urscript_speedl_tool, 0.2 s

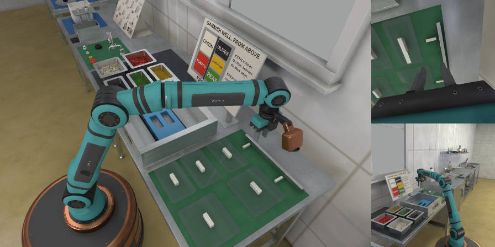R 295 753 662, 0 100 0, 86 0 52, 36. Base. Camera 887, 0 72 70, 100 0 0

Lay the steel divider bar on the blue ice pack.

speedl(in_tool([-0.134, 0.089, 0.097, 0.00, 0.00, 0.00]), a=5)
rq_move(172)
set_base([0.000, 0.000, 0.00])
